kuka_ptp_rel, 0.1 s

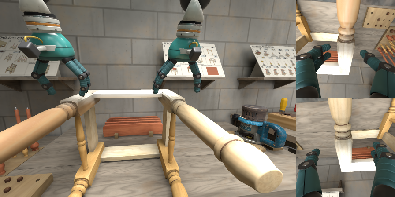R joints 124 57 -106 97 100 -62 -29, 555 -135 1057, 34 3 -94, -2 100 2, 126, tips 0 -73 146, 12 72 147, -12 71 147. L joints 130 64 -117 101 103 -58 -33, 544 203 1054, 33 1 -94, -2 100 0, 71, tips 0 44 145, 12 -44 147, -12 -44 146. Torso joints 475. Base. Head -5 10. Camera 201 -8 1085, 98 -9 -17, -9 -100 0

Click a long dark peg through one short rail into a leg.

R: PTP_REL {A1 0.48, A2 0.33, A3 0.56, A4 1.02, A5 -1.36, A6 1.84, A7 2.18}
R: GRIP(106.7)
R: SET_thumb({thumb_x 0.0, thumb_y 1.1, thumb_z -0.6})
R: SET_index({index_x 0.0, index_y -1.3, index_z -0.6})
L: PTP_REL {A1 -0.02, A2 0.11, A3 -0.04, A4 0.19, A5 -0.01, A6 -0.21, A7 0.51}
L: GRIP(72.3)
